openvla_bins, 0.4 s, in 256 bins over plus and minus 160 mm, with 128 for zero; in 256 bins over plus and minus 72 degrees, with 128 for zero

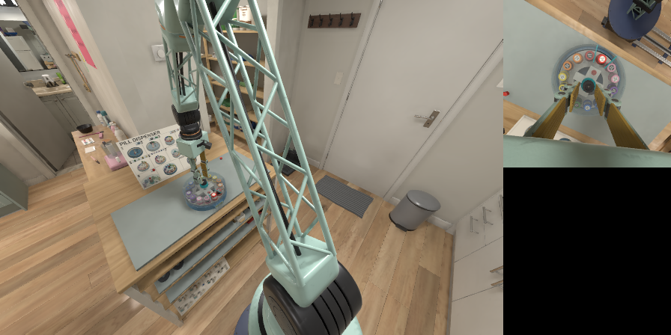R -259 45 879, 0 77 64, -40 59 -70, 42. Base. Camera 746, 0 -77 -63

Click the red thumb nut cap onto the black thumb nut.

134 89 172 128 128 128 50 128 128 128
